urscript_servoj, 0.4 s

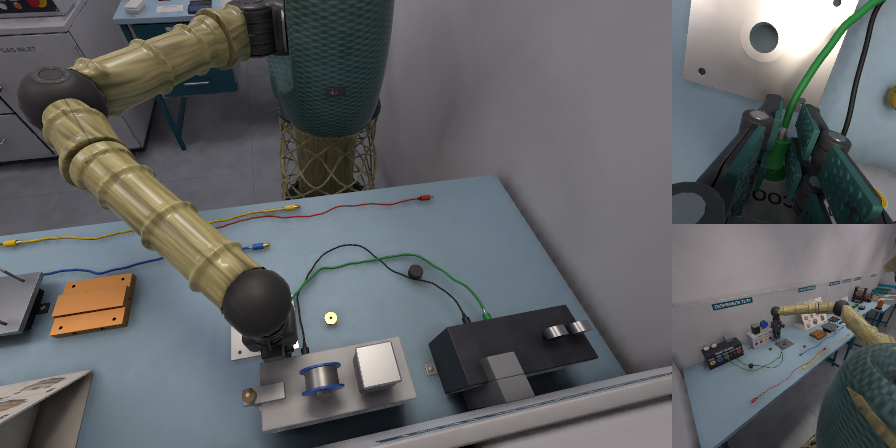R joints 100 36 75 84 -80 -82 42, 855 -172 70, -1 0 -100, -9 100 0, 15. Torso joints 608. Base. Camera 1011 -97 692, -56 8 -82, 10 99 3
servoj([1.7498, 0.6199, 1.3031, 1.4731, -1.3997, -1.4358, 0.7292])
rq_move(222)
set_torso([0.608])
set_base([0.000, 0.000, 0.0000])

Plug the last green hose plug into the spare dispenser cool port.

servoj([1.7333, 0.6011, 1.3180, 1.4277, -1.4198, -1.4262, 0.7074])
rq_move(255)
set_base([0.000, 0.000, -0.0007])
